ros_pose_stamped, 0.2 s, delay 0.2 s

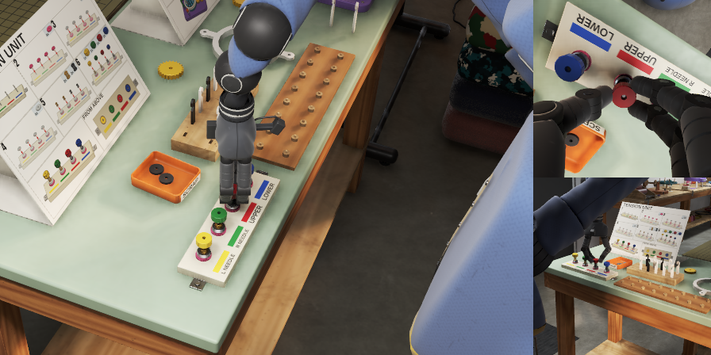R 569 108 930, 0 0 -100, -63 78 0, 17, tips 0 -21 177, 15 19 177, -15 18 177. Base. Camera -86 1071 2071, 38 -62 -69, -82 -56 6
pose: {position: {x: 0.5686, y: 0.1084, z: 0.9302}, orientation: {x: -0.332, y: 0.943, z: 0.000, w: 0.001}}
gripper: {position: 0.0172}
thumb: {thumb_x: 0.0000, thumb_y: -0.0213, thumb_z: 0.1766}
index: {index_x: 0.0152, index_y: 0.0187, index_z: 0.1772}
middle: {middle_x: -0.0152, middle_y: 0.0179, middle_z: 0.1774}
base: {forward: 0.0000, left: 0.0000, turn_left: 0.000}

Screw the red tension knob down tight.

pose: {position: {x: 0.5675, y: 0.1081, z: 0.9296}, orientation: {x: 0.053, y: 0.999, z: 0.000, w: 0.000}}
gripper: {position: 0.0024}
thumb: {thumb_x: 0.0000, thumb_y: -0.0117, thumb_z: 0.1729}
index: {index_x: 0.0152, index_y: 0.0134, index_z: 0.1756}
middle: {middle_x: -0.0152, middle_y: 0.0117, middle_z: 0.1753}
